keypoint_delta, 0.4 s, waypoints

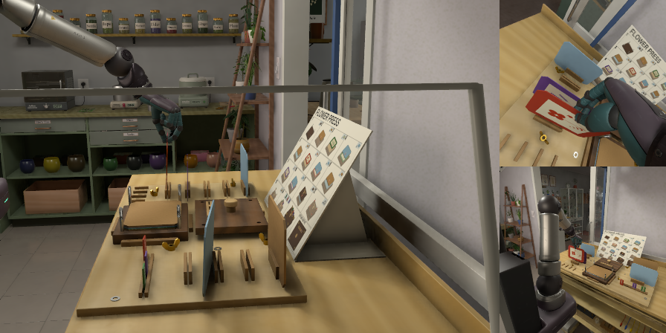R -229 246 1410, 0 100 0, 99 0 12, 0, tips 15 42 125, 24 53 126, 6 54 125, -10 41 57, -21 40 52. Base. Camera 427, 0 23 97, 100 1 0

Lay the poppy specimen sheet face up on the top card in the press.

R530475396475498497484502498t501511496i498494498m499495498r500500499l500500500
